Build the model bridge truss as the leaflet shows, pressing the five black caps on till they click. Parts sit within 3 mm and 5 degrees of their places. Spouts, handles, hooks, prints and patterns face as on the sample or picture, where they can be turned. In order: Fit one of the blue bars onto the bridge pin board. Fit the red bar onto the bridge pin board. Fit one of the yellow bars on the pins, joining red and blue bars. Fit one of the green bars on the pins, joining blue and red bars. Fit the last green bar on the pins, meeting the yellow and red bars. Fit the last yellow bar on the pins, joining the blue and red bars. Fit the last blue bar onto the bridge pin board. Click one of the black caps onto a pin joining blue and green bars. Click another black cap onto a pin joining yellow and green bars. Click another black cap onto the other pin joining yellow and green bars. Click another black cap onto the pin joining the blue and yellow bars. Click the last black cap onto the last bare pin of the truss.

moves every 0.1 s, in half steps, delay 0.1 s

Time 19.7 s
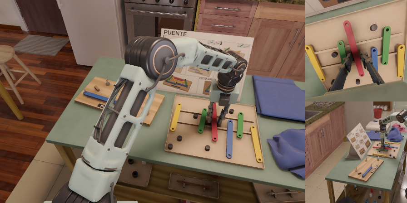C546 R568678395500600500599500484031e501570352

hold
hold
hold
hold
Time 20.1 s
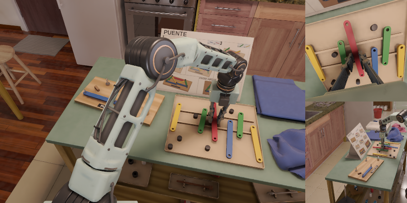C546 R568678395500600499599500484021e501570352

hold
R500484500e493496502
R499466502
R487440506
R475424511500498500500
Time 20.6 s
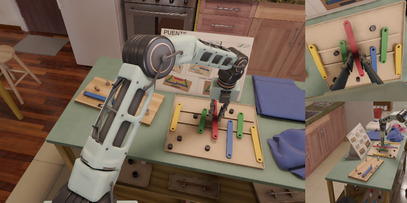C546 R568674396500600500599500484021e500569351

R458432519500492500500
R445454526500484500500
R442476529497474501500
R444488528497466501500
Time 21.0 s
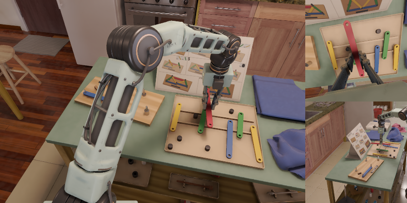C546 R559661399500600500599500490021e493562348

R433496535500464500500
R416498541502464501500
R407498545500462500500
R406500546499462502500
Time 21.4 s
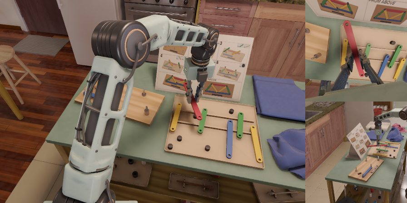C546 R544659407500600500599500517021e487559347

R404500546499462502500e459496507
R404500546500462500500
R404500546500462500500
R409500545502464501500
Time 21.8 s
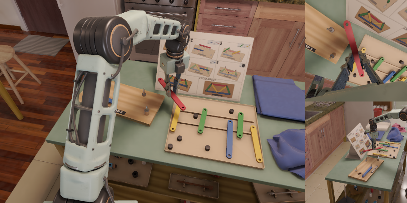C546 R520659419501600499588500548021e478558349

R404502546501464503500
R405500544500462500500
R406500546500462500500
R411500544502464501500
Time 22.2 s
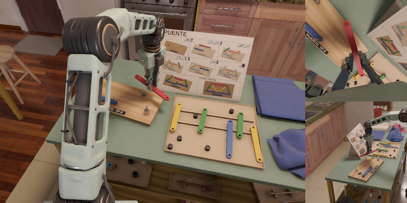C546 R502659427500600499573500568021e471559351

R421502539501464503500
R435502531499462502500
R447502526500464500500
R452504524502470501500
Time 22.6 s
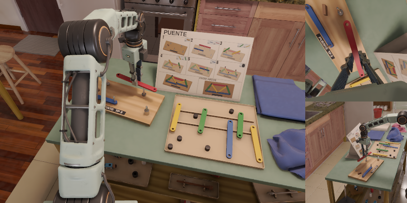C546 R483659437500600499547501588021e467562355

R447510524502482501500
R444516528
R459518520
R482516509
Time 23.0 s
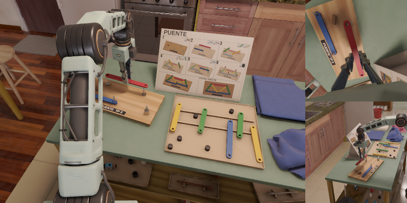C546 R472662442500600500537500593021e463566358

R497508503
hold
hold
hold
R501508498
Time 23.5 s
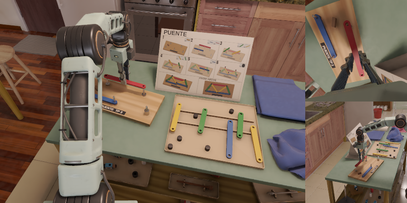C546 R471664443500600500537500593021e463568359

R501516498
R500522500
R500524500
R500528500
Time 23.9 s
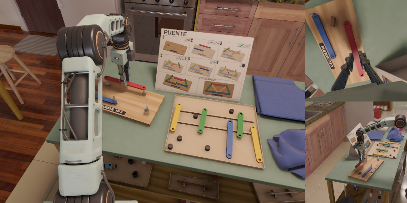C546 R471666443500600500537500593021e463568360

R500530500e490512509
R500526500e491512508
R500522500e497510508
R500514500e501504504
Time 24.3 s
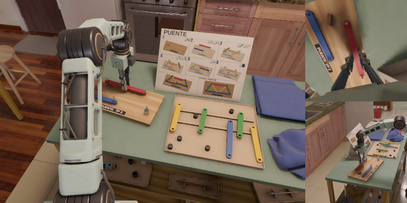C546 R471672443500600500537500593021e461571361

R500504500
hold
hold
R500500500498500499513
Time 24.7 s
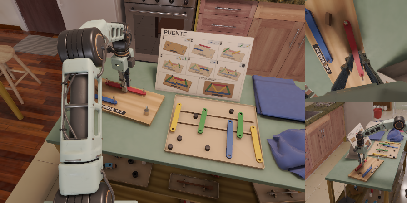C546 R471674443500600500537500593021e461571362

hold
hold
hold
hold
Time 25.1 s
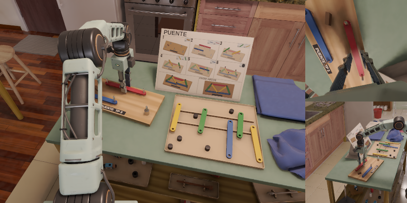C546 R471674443500600499537501593034e461572362

hold
R500492500
R500478500
R510456495
R530434487
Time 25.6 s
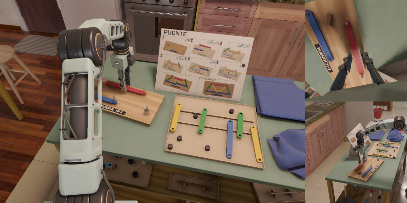C546 R471672443500600499537501593034e461571362

R548436476502508501500
R556462471502520501500
R568486466500526500500
R586498457500528500500
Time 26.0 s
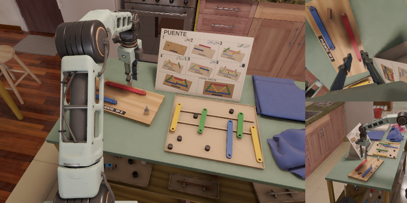C546 R482660437500600501546499589034e465563355

R598500453502528501500
R601500450502528501500
R601502450500528500500
R599502451500528500500
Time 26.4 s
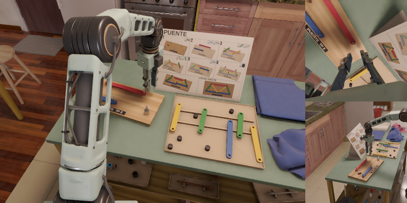C546 R503660427500600502564499577034e472558350

R599502451502528501500
R599502451503528499500e527494488
R601502452501528498500
R598502453500526500500
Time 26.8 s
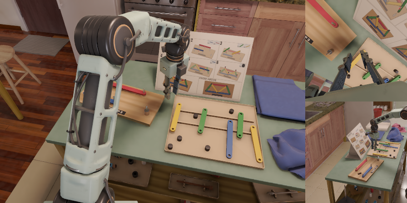C546 R523660417500600503578498563034e479556346

R601502452502528501500
R601502450502528501500
R597502450502528501500
R600502449502528501500
